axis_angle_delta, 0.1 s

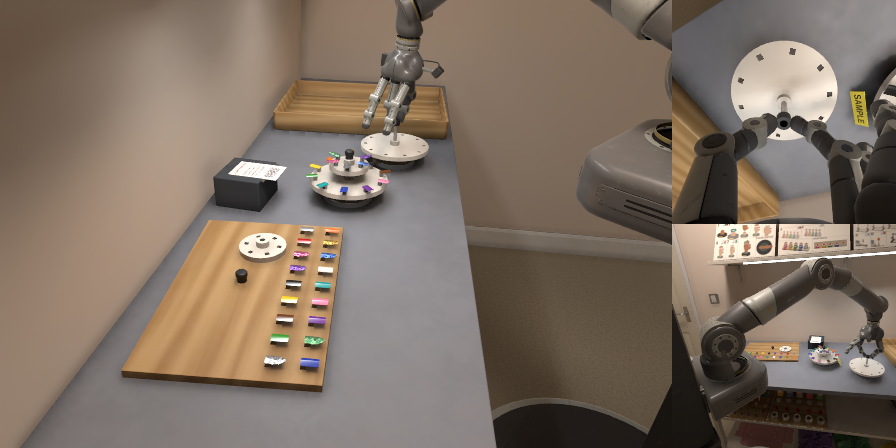R 774 -158 131, 7 1 -100, -23 97 0, 15, tips 0 -20 176, 30 108 169, 0 18 178, -30 108 169. Base. Camera -113 880 580, 63 -59 -50, -67 -74 2

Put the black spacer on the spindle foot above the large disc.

position: 0.0 0.0 -1.4; rotation: -0.38 -0.84 0.40 0.1; gripper: 0.0; thumb: 0.0 0.4 -0.1; index: 0.0 0.0 0.0; middle: 0.0 -0.6 -0.2; ring: 0.0 0.1 0.0
base: 0.0 0.0 0.0
